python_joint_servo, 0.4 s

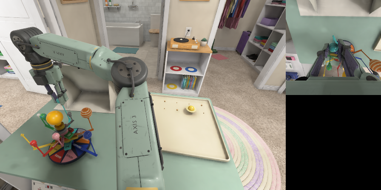R joints 5 112 -87 72 -70 99 79, 714 325 168, 0 0 -100, -16 -99 0, 26. Torso joints 537. Base. Camera 242 -6 530, 79 -6 -61, -7 -100 0
arm.servo_j([0.088, 1.958, -1.517, 1.262, -1.215, 1.736, 1.371])
arm.gripper.move(0.026)
torso.move(0.537)
base.move(0.000, 0.000, 0.000)

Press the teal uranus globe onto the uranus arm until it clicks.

arm.servo_j([0.090, 1.940, -1.530, 1.279, -1.223, 1.718, 1.378])
arm.gripper.move(0.016)
